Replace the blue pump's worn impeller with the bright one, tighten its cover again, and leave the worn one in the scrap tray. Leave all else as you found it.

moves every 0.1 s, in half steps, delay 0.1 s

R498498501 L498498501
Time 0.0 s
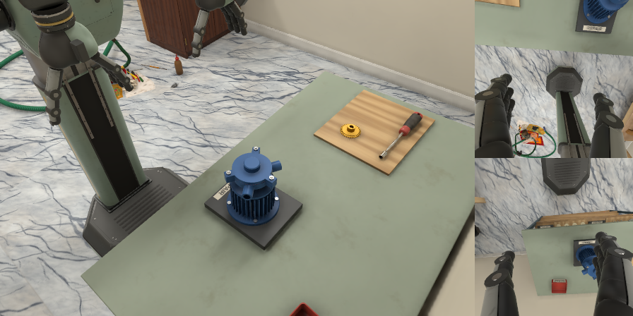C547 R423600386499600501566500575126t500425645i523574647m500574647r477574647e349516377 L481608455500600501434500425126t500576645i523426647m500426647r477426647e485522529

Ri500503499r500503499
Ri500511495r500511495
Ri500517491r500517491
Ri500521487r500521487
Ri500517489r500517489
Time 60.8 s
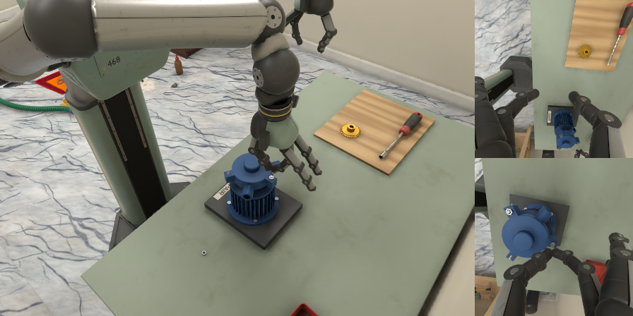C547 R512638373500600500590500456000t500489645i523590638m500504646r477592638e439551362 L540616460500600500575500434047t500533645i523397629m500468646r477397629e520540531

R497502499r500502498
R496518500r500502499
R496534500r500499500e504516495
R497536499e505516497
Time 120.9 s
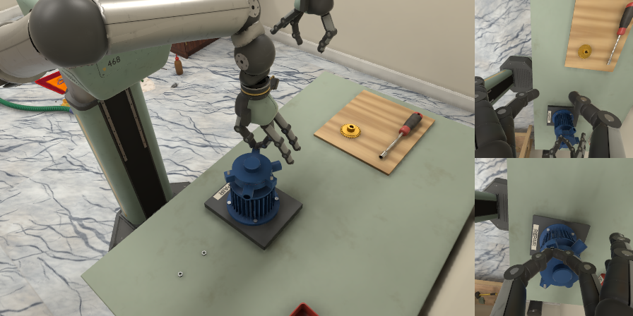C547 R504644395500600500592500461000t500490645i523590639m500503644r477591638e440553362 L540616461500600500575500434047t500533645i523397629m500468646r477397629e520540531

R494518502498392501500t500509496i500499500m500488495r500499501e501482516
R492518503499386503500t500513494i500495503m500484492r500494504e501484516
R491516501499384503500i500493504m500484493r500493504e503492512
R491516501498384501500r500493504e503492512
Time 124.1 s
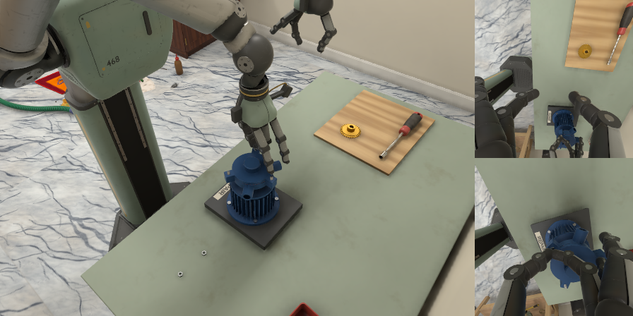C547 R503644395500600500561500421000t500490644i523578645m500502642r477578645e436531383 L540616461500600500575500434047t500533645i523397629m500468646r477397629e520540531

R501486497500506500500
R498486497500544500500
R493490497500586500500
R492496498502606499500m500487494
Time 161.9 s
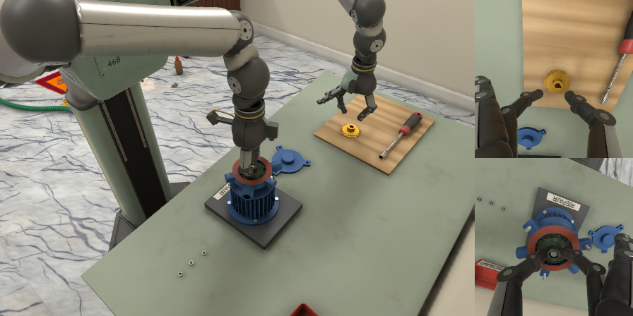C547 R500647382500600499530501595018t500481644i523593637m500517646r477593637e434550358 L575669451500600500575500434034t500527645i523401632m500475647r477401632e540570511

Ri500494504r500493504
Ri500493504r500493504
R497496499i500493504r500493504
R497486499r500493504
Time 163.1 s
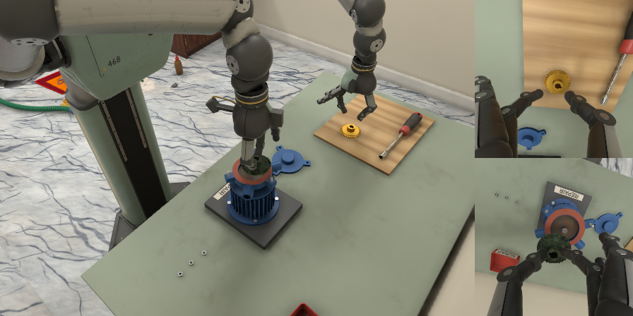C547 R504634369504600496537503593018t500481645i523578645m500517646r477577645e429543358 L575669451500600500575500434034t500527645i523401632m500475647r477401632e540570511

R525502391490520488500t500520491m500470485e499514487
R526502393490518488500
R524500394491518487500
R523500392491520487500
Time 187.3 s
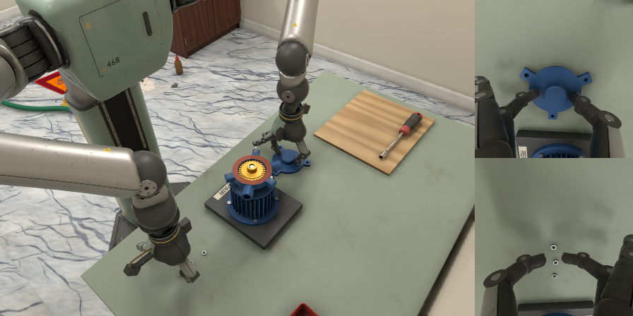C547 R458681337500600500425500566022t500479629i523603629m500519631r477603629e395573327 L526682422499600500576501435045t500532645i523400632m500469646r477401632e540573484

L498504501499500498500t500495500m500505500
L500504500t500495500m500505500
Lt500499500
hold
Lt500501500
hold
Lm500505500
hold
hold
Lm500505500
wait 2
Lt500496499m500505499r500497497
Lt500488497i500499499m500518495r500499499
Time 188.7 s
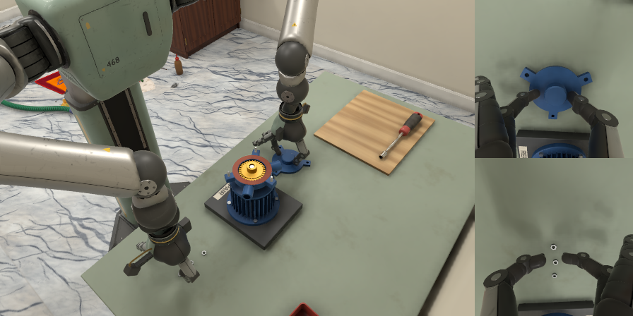C547 R458681337500600500425500566022t500479629i523603629m500519631r477603629e395573327 L526682422500600500576501435042t500530645i523401632m500470647r477401632e540573484

Lt500480494i500503502m500529490r500502502
Lt500479493i500505504m500529489r500505504
Lt500479493i500506504m500529489r500506504
Lt500479493i500504503r500506504
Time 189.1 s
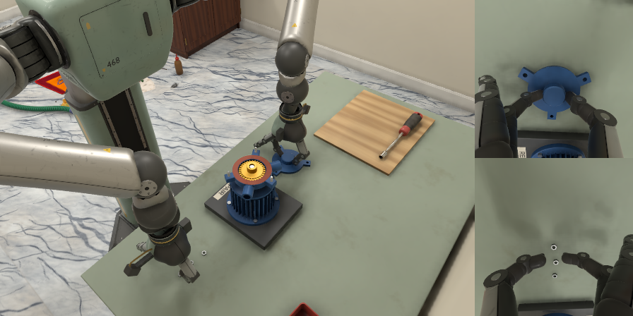C547 R458681337500600500425500566022t500479629i523603629m500519631r477603629e395573327 L526683422500600500576499435031t500526644i523409639m500477645r477407637e540573484

Lr500505504
Li500501500r500507504
L498492504
L498478504
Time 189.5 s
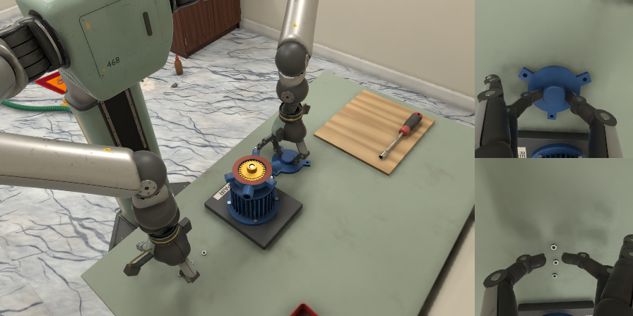C547 R458681337500600500425500566022t500479629i523603629m500519631r477603629e395573327 L526682422500600500576500435031t500526644i523414642m500477645r477414642e540572485

L498452501m500529488r500505502
L497426499m500530487r500505503e491454513
L497402499
L497386499r500504502
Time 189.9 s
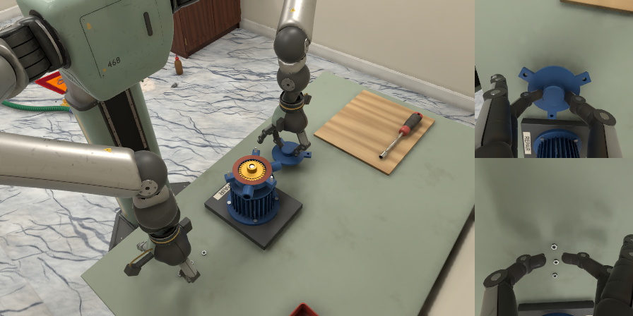C547 R458681337500600500425500566022t500479629i523603629m500519631r477603629e395573327 L526669422500600500576500435031t500525644i523416643m500476646r477419644e538564488

L497380499r500502500
L498380501
L492384491501504502500r500501500e472438504
L481390474500510500500e458422482
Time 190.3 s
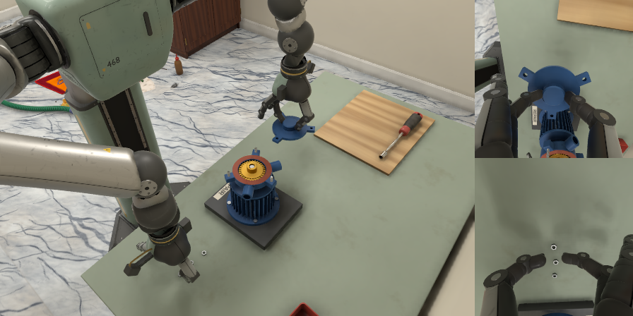C547 R458681337500600500425500566022t500479629i523603629m500519631r477603629e395573327 L525641421500600500574500433031t500525644i523416643m500476646r477422645e534552493

L465416449500520500500e455432453
L449454424500528500500e464462421
L438484407500534500500e465484401
L434494402500538500500e461492395
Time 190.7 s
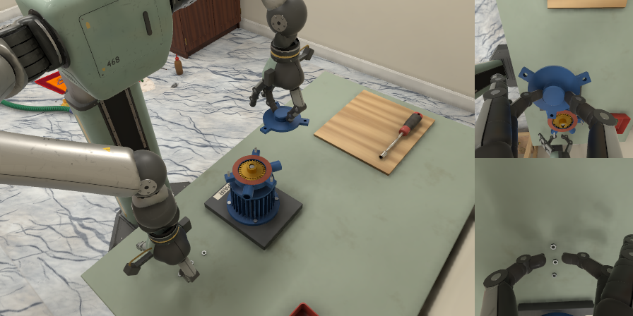C547 R458681337500600500425500566022t500479629i523603629m500519631r477603629e395573327 L514633404500600500558500418031t500525644i523416643m500476646r477422645e525541478

L436496408500536500500e455496401
L435496411499536498500e451498405
L445500426499530498500e455502422
L461510447497522499500e468510442
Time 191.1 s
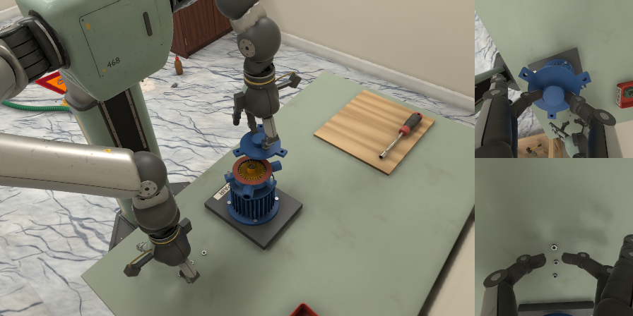C547 R458681337500600500425500566022t500479629i523603629m500519631r477603629e395573327 L502633387500600501538501408031t500525644i523416643m500476646r477423645e515541459

L479520471498512501500e485516462
L495526492e499518479
L501520502e503512491
hold
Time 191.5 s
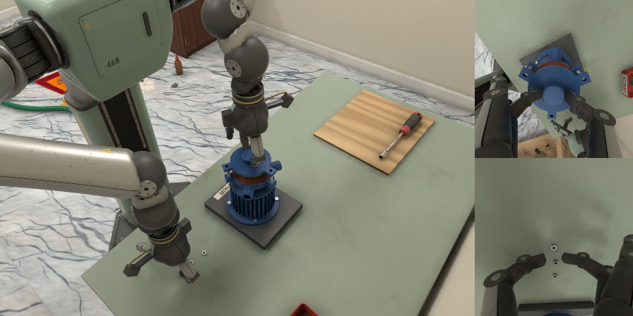C547 R458681337500600500425500566022t500479629i523603629m500519631r477603629e395573327 L499639383500600501533501406031t500525644i523416643m500476646r477423645e513544454

hold
hold
hold
hold
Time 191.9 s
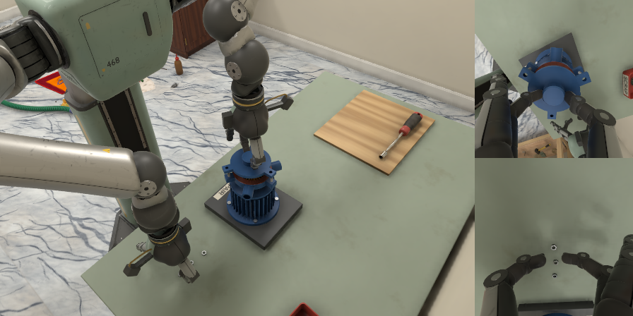C547 R458681337500600500425500566022t500479629i523603629m500519631r477603629e395573327 L499639383500600500533500406031t500525644i523416643m500476646r477423645e513544454

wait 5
L499496506
hold
hold
hold
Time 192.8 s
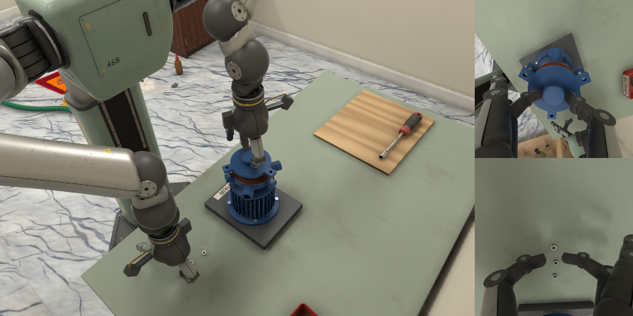C547 R458681337500600500425500566022t500479629i523603629m500519631r477603629e395573327 L499639383500600500533500406031t500525644i523416643m500476646r477423645e514544454

L501502502500502500500t500481494m500531486
L500508500501502502500
L498508501
L499506503
L500508504
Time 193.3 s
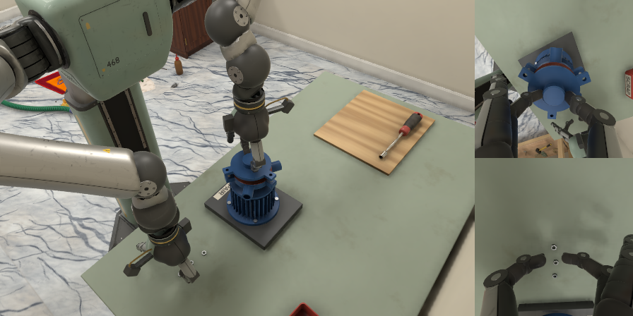C547 R458681337500600500425500566022t500479629i523603629m500519631r477603629e395573327 L499641382499600501533501405031t500525645i523416643m500476646r477423645e514545453

L500510504
L500510504501502502500
hold
hold
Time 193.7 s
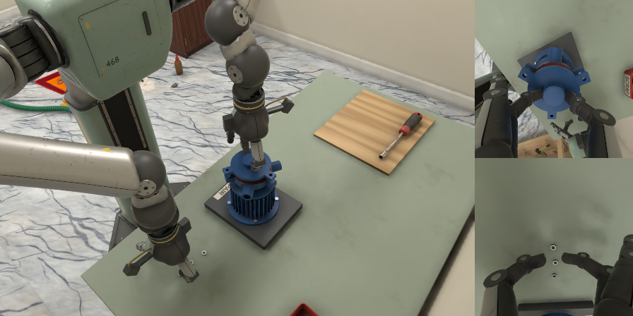C547 R458681337500600500425500566022t500479629i523603629m500519631r477603629e395573327 L499641382499600500532500405031t500525644i523416643m500476646r477423645e514545453

hold
L501506502
L501504502
L502502503
L502502506
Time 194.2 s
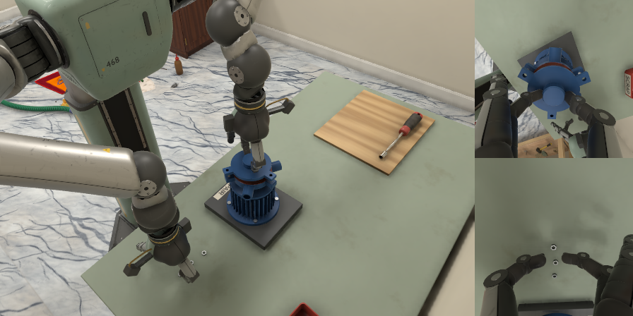C547 R458681337500600500425500566022t500479629i523603629m500519631r477603629e395573327 L500641382499600500532501405031t500525645i523416643m500476646r477423645e514545453

L500502507
L498504508
hold
L494502506
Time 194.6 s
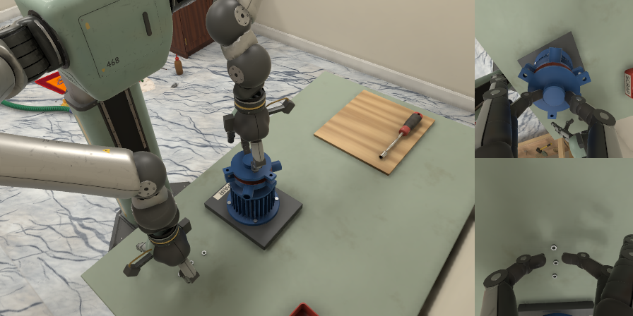C547 R458681337500600500425500566022t500479629i523603629m500519631r477603629e395573327 L500641382499600500532501405031t500525645i523416643m500477646r477423645e514545453

hold
L497504502
L498504501
L500502500
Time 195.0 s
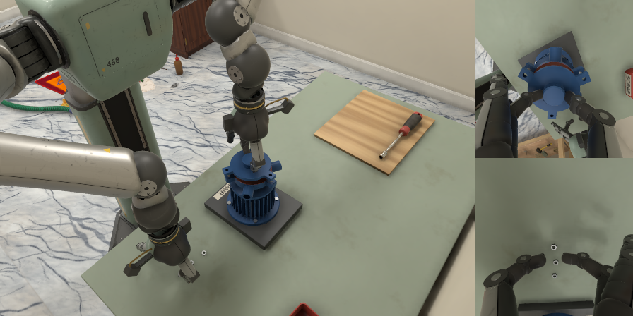C547 R458681337500600500425500566022t500479629i523603629m500519631r477603629e395573327 L499641382499600500532501405031t500525645i523416643m500477646r477423645e514545453

L503502501
L504504502
L502506503
L499510506
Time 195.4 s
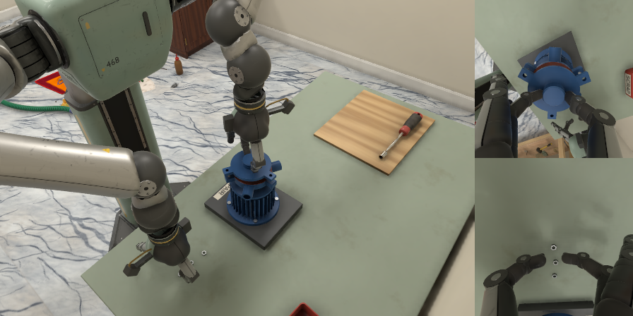C547 R458681337500600500425500566022t500479629i523603629m500519631r477603629e395573327 L499641382499600500532501405031t500525645i523416643m500477646r477423645e514545453

hold
hold
L502506503
L504504502
L503502505
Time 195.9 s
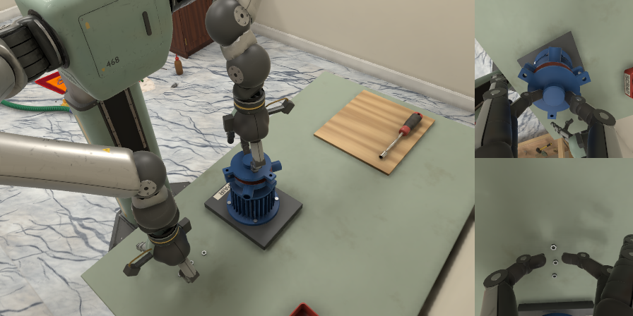C547 R458681337500600500425500566022t500479629i523603629m500519631r477603629e395573327 L499641382499600500532501405031t500525645i523416643m500476646r477423645e514545453

L503502508
L501502509
L499504510
L497504509
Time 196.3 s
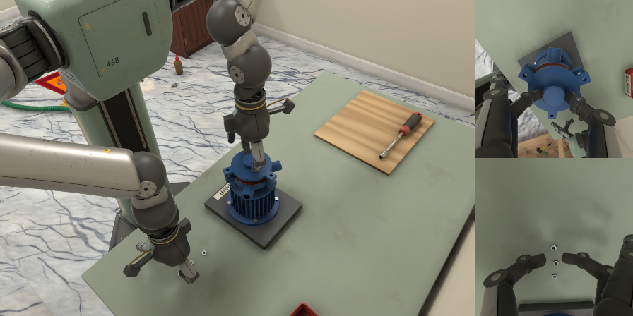C547 R458681337500600500425500566022t500479629i523603629m500519631r477603629e395573327 L500641382499600500532501405031t500525645i523416643m500477646r477423645e514545453

L493502507
L493502504
L494504499
L496504498
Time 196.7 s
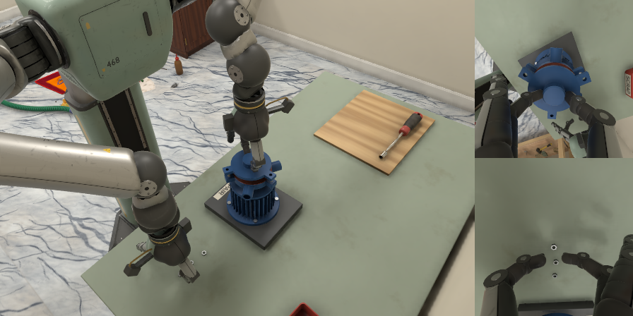C547 R458681337500600500425500566022t500479629i523603629m500519631r477603629e395573327 L499641383499600500532501405031t500525645i523416643m500477646r477423645e514545453

L499502498
L503502501
L504504502
L503506505
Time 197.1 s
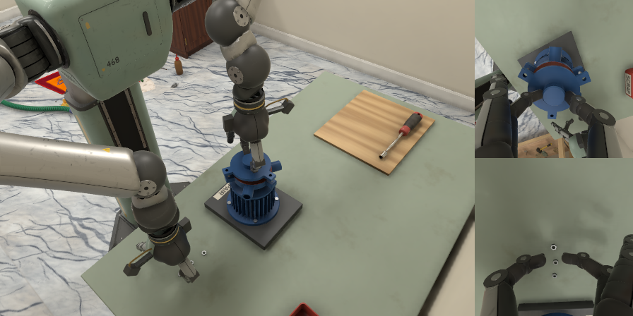C547 R458681337500600500425500566022t500479629i523603629m500519631r477603629e395573327 L499641382499600501532501405031t500525645i523416643m500477646r477423645e514545453

L502510506
L500510507
hold
hold
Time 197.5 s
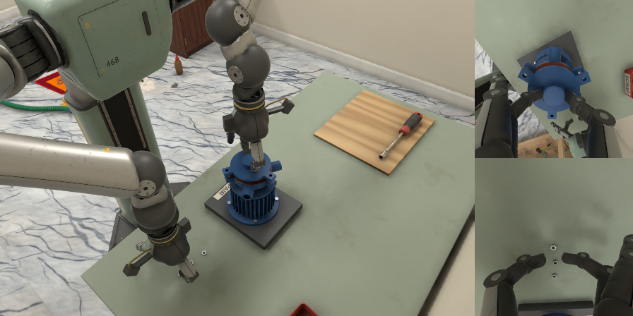C547 R458681337500600500425500566022t500479629i523603629m500519631r477603629e395573327 L499641382499600500532500405031t500525645i523416643m500477646r477423645e514545453

L502506503
L504504502
L506502506
L505502508
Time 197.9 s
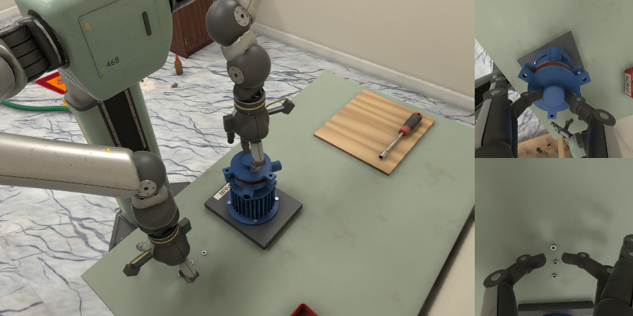C547 R458681337500600500425500566022t500479629i523603629m500519631r477603629e395573327 L500641382499600500532501405031t500525645i523416643m500477646r477423645e514545453

L502502511
L497502509
L494502509
L492496503
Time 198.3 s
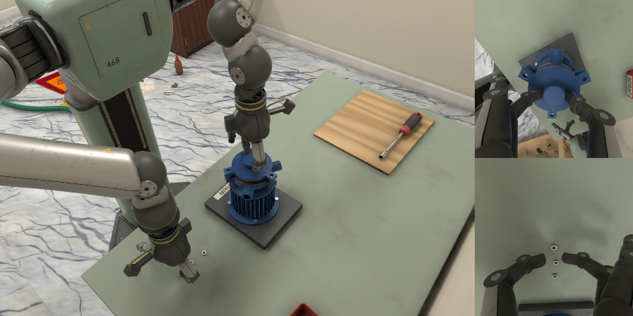C547 R458681337500600500425500566022t500479629i523603629m500519631r477603629e395573327 L500642383499600501532501405031t500526645i523416643m500477646r477423645e515546453

L490494499
L493494497
L495494496
L500494496
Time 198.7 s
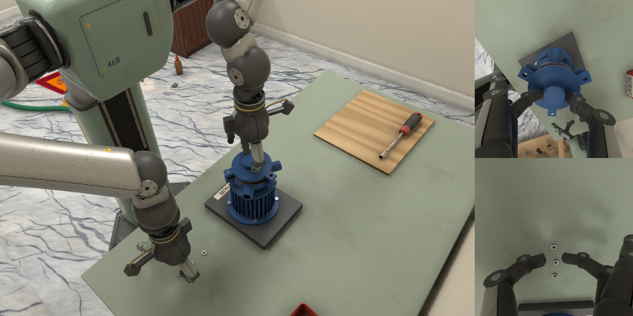C547 R458681337500600500425500566022t500479629i523603629m500519631r477603629e395573327 L499642383499600501532502405031t500526645i523416643m500477646r477423645e514546453

L502494496
L503496501
L501500502
L498502504
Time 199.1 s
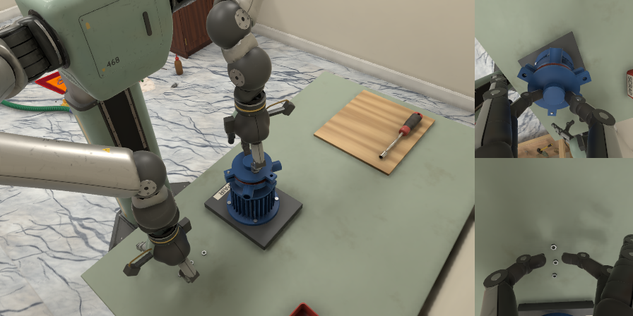C547 R458681337500600500425500566022t500479629i523603629m500519631r477603629e395573327 L500642382499600501532502405031t500525645i523416643m500477646r477423645e514546452

hold
hold
hold
L498502504
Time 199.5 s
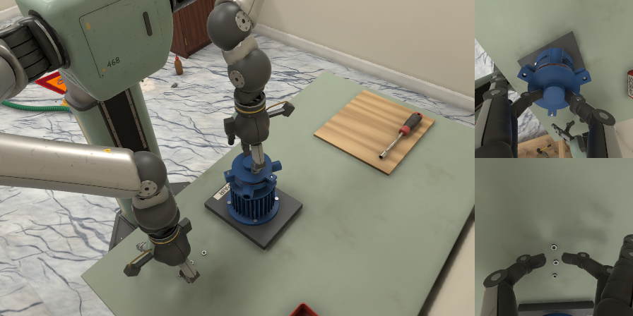C547 R458681337500600500425500566022t500479629i523603629m500519631r477603629e395573327 L500643383499600501532501405031t500525645i523416643m500477646r477423645e514546453

L499508503
L498510501
L497508502
L497506502
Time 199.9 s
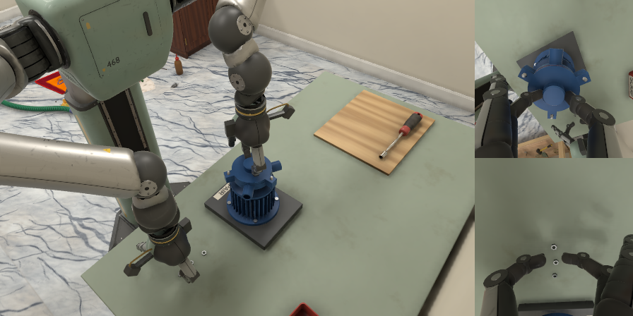C547 R458681337500600500425500566022t500479629i523603629m500519631r477603629e395573327 L500644383499600500532501405031t500525645i523416643m500477646r477423645e515547452

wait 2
L497508502t500490497i500497498m500516495
Lt500501500i500499500m500501500
Lm500500501
Lt500501500m500500501
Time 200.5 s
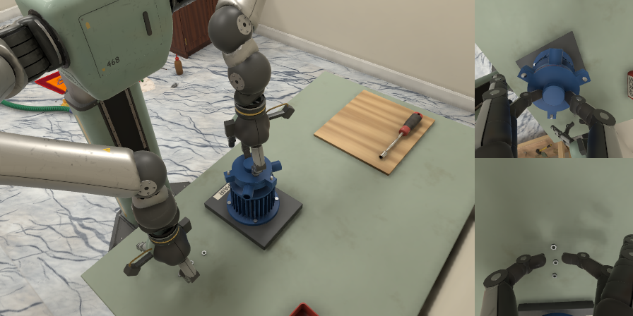C547 R458681337500600500425500566022t500479629i523603629m500519631r477603629e395573327 L500645383499600500532500405033t500526645i523417643m500475646r477423645e515547452

Lt500501500m500499500
Lt500502500r500498499
Lt500506500i500497498m500496500r500495498
Lt500507500m500496500
Lt500507501i500498499m500495501
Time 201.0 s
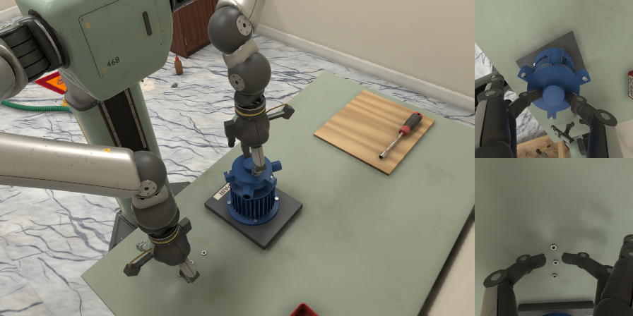C547 R458681337500600500425500566022t500479629i523603629m500519631r477603629e395573327 L500645382499600500532501405036t500528644i523415642m500473646r477420644e515547452

Lt500507501i500499499
Li500500501
Lt500506501i500501500m500495501
Li500498499
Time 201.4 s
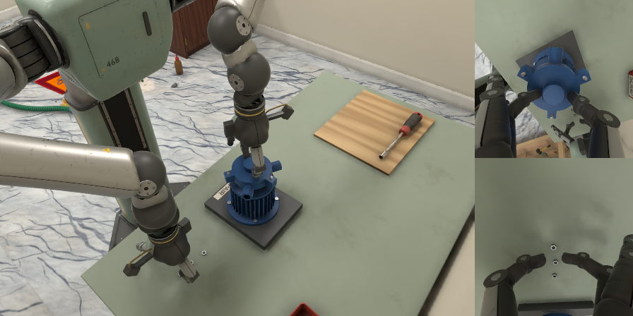C547 R458681337500600500425500566022t500479629i523603629m500519631r477603629e395573327 L499645382499600500532501405041t500531644i523415642m500472646r477418643e515547452

Li500499500
Lt500504501i500502501
R499500503500506500500 L500494504t500499501i500486489m500502501r500480486
R499504503500516500500 L500472504t500494499i500486489m500509499r500484490
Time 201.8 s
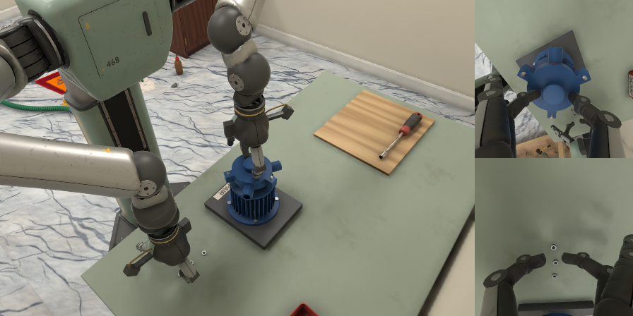C547 R458681337500600500425500566022t500479629i523603629m500519631r477603629e395573327 L499645382499600500532501405045t500533645i523416643m500471646r477417643e515547452

R499510503500526500500 L511458521500496500500t500488498i500489492m500517496r500494496
R499512503500532500500 L527458554500490500500t500499500i500490492m500497500r500493494
R499512506500536500500 L543470582500484500500t500503501i500491493r500494495e533480574
R500514504499536498500 L554482596500480500500e539486587
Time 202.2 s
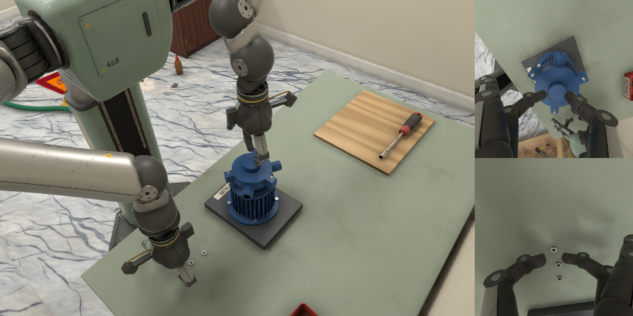C547 R458684337500600500440499580022t500479629i523603629m500519631r477603629e395576327 L503637389499600500536501407032t500527644i523404635m500478645r477403633e519542463

R499516503499526498500 L558490601500480500500m500495501e540496591
R498518501500514500500 L559492602500480500500i500497497e536502596
R500518500 L559492602502480499500e528504596
R499516503 L557492604503480501500e524506596
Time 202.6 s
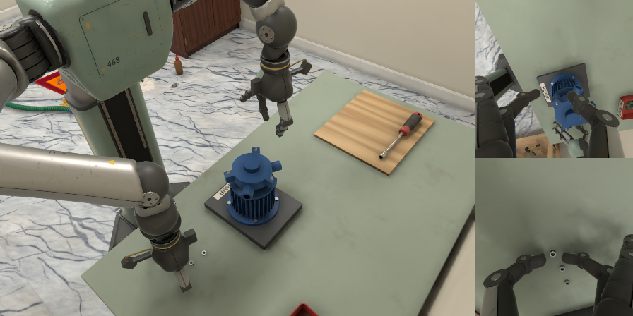C547 R458688337500600500454500589022t500479629i523603629m500519631r477603629e395579326 L516635411499600500550500413043t500531645i523399631m500470646r477397629e527542485

R499510503 L556490602503480501500i500497497e518510595
L556490602500480500500e512512597
L558492601500480500500
L558492601502480499500
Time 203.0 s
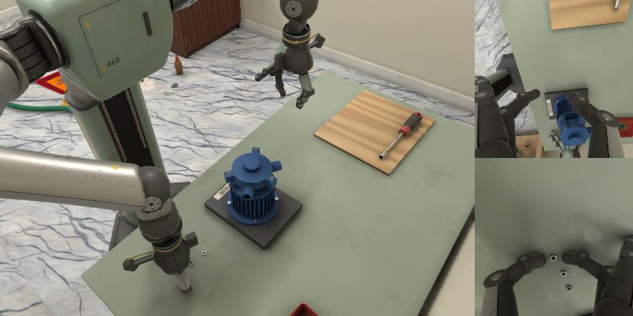C547 R458689337500600500454500589021t500480629i523603629m500519630r477603629e396579326 L529633432499600500563500422043t500531645i523400631m500470646r477397629e530545508

L554492596502480499500
L550490585502482499500e488510570
Rm500501501 L540492569502486499500e481496552
R498502501t500499501 L527494549501490497500e487498535
